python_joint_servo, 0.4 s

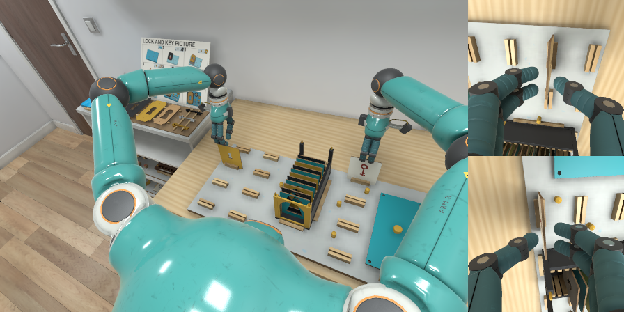R joints 111 44 -91 62 109 -87 -141, 590 -154 150, -10 0 -99, -99 0 10, 18, tips 0 -18 145, 12 17 147, -12 17 147. L joints 117 75 -104 93 -67 79 36, 498 300 162, -10 -1 -99, 99 0 -10, 17, tips 0 18 145, 12 -17 146, -12 -16 147. Torso joints 448. Base. Camera -70 -161 798, 56 43 -71, 47 -87 -16
right.servo_j([1.931, 0.776, -1.580, 1.084, 1.909, -1.525, -2.463])
right.gripper.move(0.018)
right.move_thumb(0.000, -0.018, 0.145)
right.move_index(0.012, 0.017, 0.147)
right.move_middle(-0.012, 0.017, 0.147)
left.servo_j([2.049, 1.302, -1.820, 1.618, -1.163, 1.386, 0.629])
left.gripper.move(0.017)
left.move_thumb(0.000, 0.018, 0.145)
left.move_index(0.012, -0.017, 0.146)
left.move_middle(-0.012, -0.016, 0.147)
torso.move(0.448)
base.move(0.000, 0.000, 0.000)

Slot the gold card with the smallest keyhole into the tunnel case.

right.servo_j([1.931, 0.775, -1.581, 1.083, 1.909, -1.525, -2.463])
right.move_thumb(0.000, -0.017, 0.145)
right.move_index(0.012, 0.017, 0.146)
right.move_middle(-0.012, 0.018, 0.146)
left.servo_j([2.025, 1.302, -1.825, 1.619, -1.177, 1.365, 0.623])
left.move_thumb(0.000, 0.017, 0.145)
left.move_index(0.012, -0.016, 0.146)
left.move_middle(-0.012, -0.017, 0.146)
